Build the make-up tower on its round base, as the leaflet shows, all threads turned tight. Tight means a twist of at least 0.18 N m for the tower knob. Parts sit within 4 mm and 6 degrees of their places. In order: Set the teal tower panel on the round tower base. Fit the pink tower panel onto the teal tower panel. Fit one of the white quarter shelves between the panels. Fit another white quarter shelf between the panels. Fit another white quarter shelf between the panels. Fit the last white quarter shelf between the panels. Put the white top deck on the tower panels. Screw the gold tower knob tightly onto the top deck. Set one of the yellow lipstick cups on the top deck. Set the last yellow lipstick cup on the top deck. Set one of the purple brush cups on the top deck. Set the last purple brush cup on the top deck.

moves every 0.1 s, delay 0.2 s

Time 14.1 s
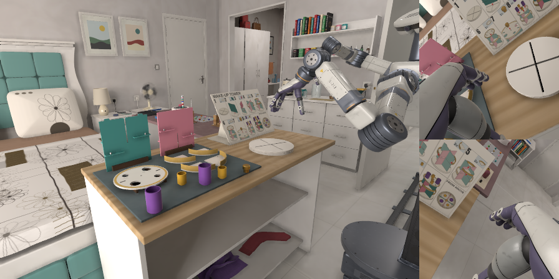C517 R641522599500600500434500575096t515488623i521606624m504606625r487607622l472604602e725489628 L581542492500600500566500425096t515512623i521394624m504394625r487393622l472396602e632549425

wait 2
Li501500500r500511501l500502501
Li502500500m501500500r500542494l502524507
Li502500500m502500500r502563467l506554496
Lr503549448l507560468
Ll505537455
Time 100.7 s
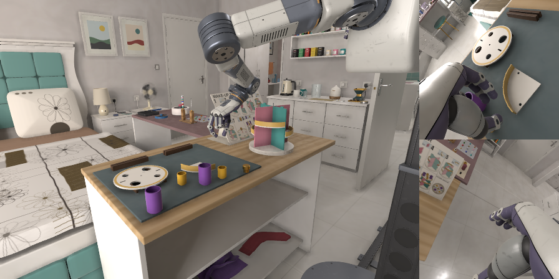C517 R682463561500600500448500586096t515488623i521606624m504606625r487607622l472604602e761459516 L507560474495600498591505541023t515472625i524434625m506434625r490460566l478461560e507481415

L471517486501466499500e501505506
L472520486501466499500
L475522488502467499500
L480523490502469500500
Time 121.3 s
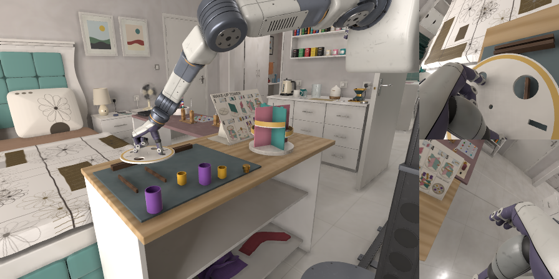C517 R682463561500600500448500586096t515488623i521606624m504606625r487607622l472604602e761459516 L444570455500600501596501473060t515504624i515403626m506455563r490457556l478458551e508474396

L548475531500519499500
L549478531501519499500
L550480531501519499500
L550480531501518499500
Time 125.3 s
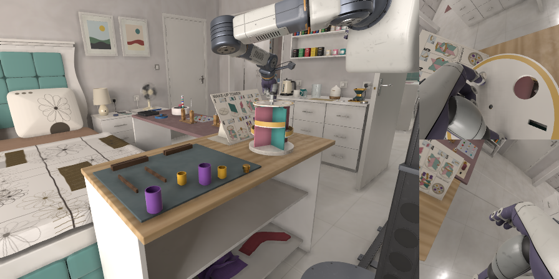C517 R682463561500600500448500586096t515488623i521606624m504606625r487607622l472604602e761459516 L577541538504600498463500407060t515504624i515403626m506455563r490457556l478458551e514474454

L500501501500504500500
L500500501500508500500
L500500500500502500500
L500500500501495500500
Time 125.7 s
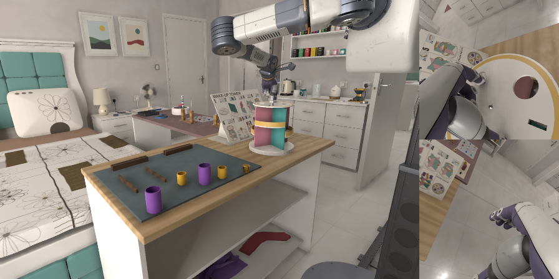C517 R682463561500600500448500586096t515488623i521606624m504606625r487607622l472604602e761459516 L577541538503600498461500408060t515504624i515403626m506455563r490457556l478458551e514474454

L500500499501498500500
L500500500500505500500e500495502
L500501500500504500500e500495502
L500502501500499500500e500498501
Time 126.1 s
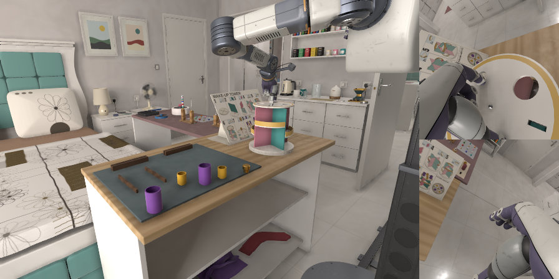C517 R682463561500600500448500586096t515488623i521606624m504606625r487607622l472604602e761459516 L577542538503600499461500408060t514504624i515403626m506455563r490457556l478458551e514474454

L500503499
L500503499
hold
hold
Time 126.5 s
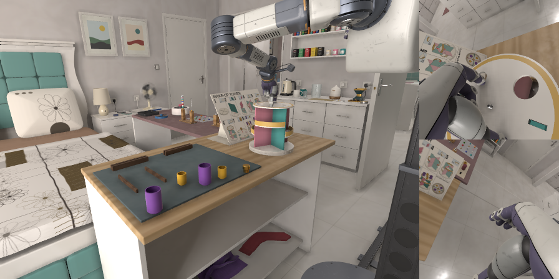C517 R682463561500600500448500586096t515488623i521606624m504606625r487607622l472604602e761459516 L577543538503600499460500408060t515504624i515403626m506455563r490457556l478458551e514473455

hold
L500500500t500492501i500507501
Lt500499500i500501500
Lt500502500i500498500
Lt500504500i500497500
Lt500507499i500494499m500501503r500501502l500501501
Lt500507498i500494498m500500506r500504504l501502505
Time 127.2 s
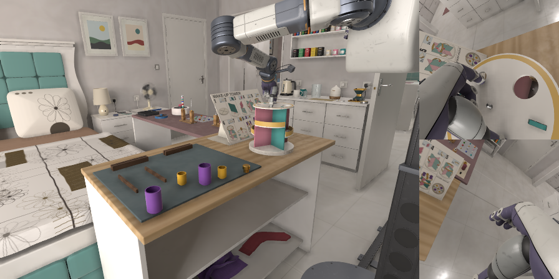C517 R682463561500600500448500586096t515488623i521606624m504606625r487607622l472604602e761459516 L577543538503600499460500408064t515506624i515400625m506455563r490457556l478458551e514474455

Lt500503499i500497499m500500506r500501505l500501504
Lm500500506r500501503l501502504
Lm500501505r500499504l501501504
Lm500501504l501501504
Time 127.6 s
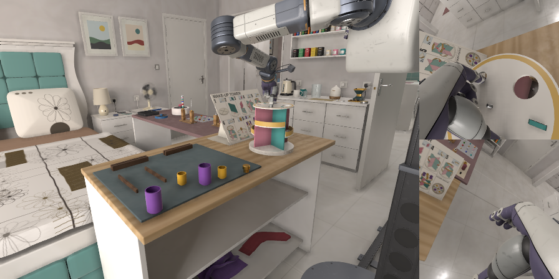C517 R682463561500600500448500586096t515488623i521606624m504606625r487607622l472604602e761459516 L577543538503600499460500408072t515513623i515395624m506456569r490459560l478460555e514474455

Lr500500503
Lr500500502
hold
Lr500501501
hold
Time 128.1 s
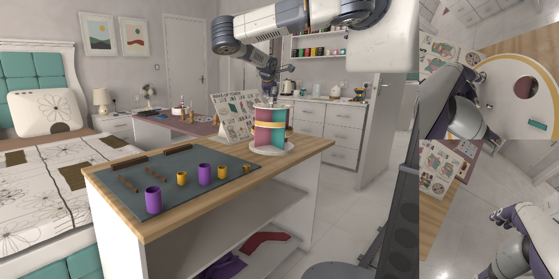C517 R682463561500600500448500586096t515488623i521606624m504606625r487607622l472604602e761459516 L577543538503600499460500408072t515513623i515394624m506457574r490459565l479461559e514474455

Lr500501501
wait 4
L500498500
L500493500
L500487500
L500483500
L500481500
L500481501
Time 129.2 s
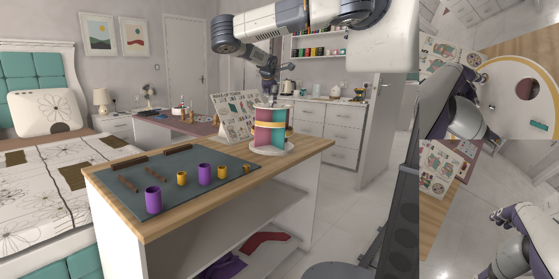C517 R682463561500600500448500586096t515488623i521606624m504606625r487607622l472604602e761459516 L577541538503600499460500408072t515513623i515394624m506457574r490460566l479461559e514473454

L500486500
L500492500
hold
hold
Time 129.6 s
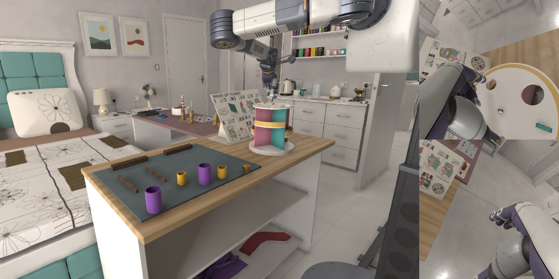C517 R682463561500600500448500586096t515488623i521606624m504606625r487607622l472604602e761459516 L577534538503600499460500408072t515513623i515394624m506457574r490460566l479461559e513469454

hold
L500501500i501500500m500500501
Li503500500m499499512
Li506500500m498489532
Li507499500m499461546
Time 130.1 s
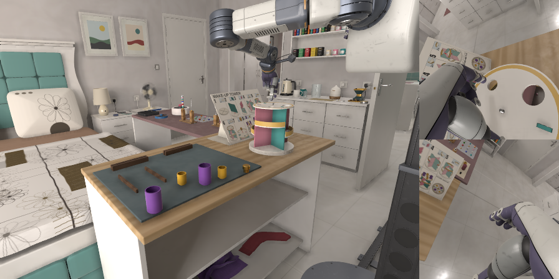C517 R682463561500600500448500586096t515488623i521606624m504606625r487607622l472604602e761459516 L577533538503600499460500408072t515513623i515395624m506457575r490460566l479461559e513469454

Li506499500m501441536
Lm502456516
Lm502475501
Lm500490499
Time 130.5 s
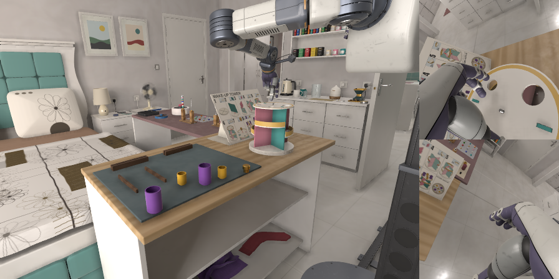C517 R682463561500600500448500586096t515488623i521606624m504606625r487607622l472604602e761459516 L577533538503600499460500408096t515513623i523394624m505410626r490460566l479461559e513469454

Lm500494500
hold
hold
hold
hold
